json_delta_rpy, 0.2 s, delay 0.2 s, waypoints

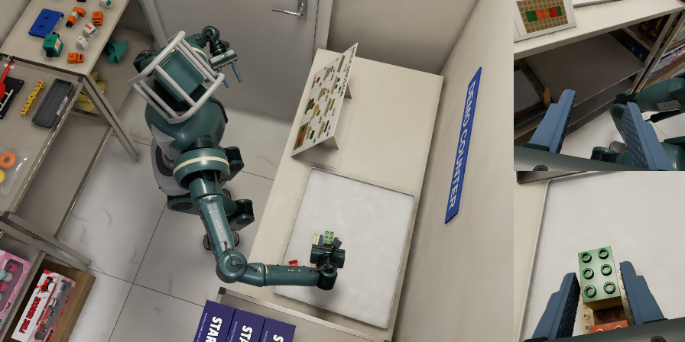R 426 -468 124, 29 71 -65, 93 -38 0, 39. L 220 249 144, 23 -85 -47, -97 -26 0, 46. Base. Camera 170 -853 1741, 4 40 -92, 98 -20 -5

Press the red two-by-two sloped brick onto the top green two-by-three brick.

{"right": {"position": {"x": 0.1, "y": 0.3, "z": 12.1}, "rotation": {"roll": -0.1, "pitch": 0.2, "yaw": 0.0}, "grip": 0.42}, "left": {"position": {"x": 0.4, "y": -0.2, "z": 0.4}, "rotation": {"roll": -0.3, "pitch": -0.2, "yaw": -0.5}}, "base": {"forward": 0.2, "left": 0.4, "turn_left": 0.0}}
